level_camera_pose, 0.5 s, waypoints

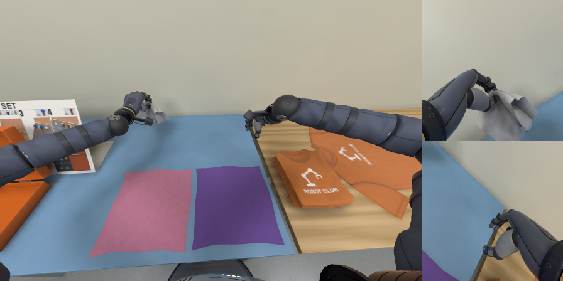R 179 418 452, -1 100 2, -19 -2 98, 44, tips 15 17 124, 24 77 125, 6 77 125, -10 40 66, -22 39 59. L -297 359 588, 4 65 76, -4 76 -65, 0, tips 15 -43 122, 23 -57 124, 6 -56 124, -10 -43 56, -22 -42 51. Base. Head -3 46. Camera 531, 0 72 70, 100 0 0
R545604363499600502481498598044t500500500i500500500m500500500r500500500l500500500 L426590397504565576496576435000t500500500i500500500m500500500r500500500l500500500 B500500500 E500500

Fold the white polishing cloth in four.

R544604363499600502481498598044t500501500m500501500 L421590387508578562482562423000t501492497i499504498m500504498r500500501
